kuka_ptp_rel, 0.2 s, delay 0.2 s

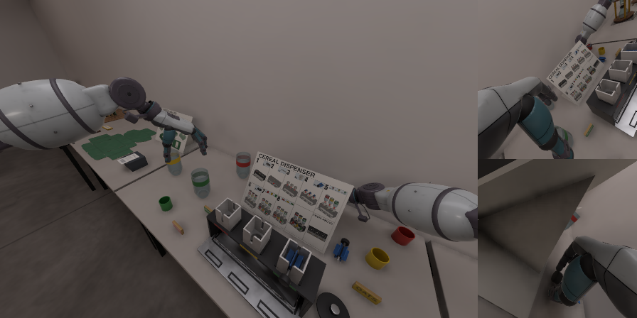R joints 109 33 -123 68 -7 28 75, 860 -125 29, 23 19 -95, 22 95 24, 24, tips 21 27 153, 22 88 155, 9 54 93. L joints 107 88 -73 117 102 -63 -13, 584 415 365, 2 2 -100, -75 66 0, 110, tips 22 7 153, 30 -123 155, 6 -123 155. Torso joints 480. Base. Camera 196 35 682, 76 33 -56, 39 -92 0

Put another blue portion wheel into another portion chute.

R: GRIP(15.4)
R: SET_thumb({thumb_x 0.2, thumb_y 1.3, thumb_z 0.0})
R: SET_index({index_x 0.3, index_y -2.6, index_z 0.0})
L: GRIP(109.5)
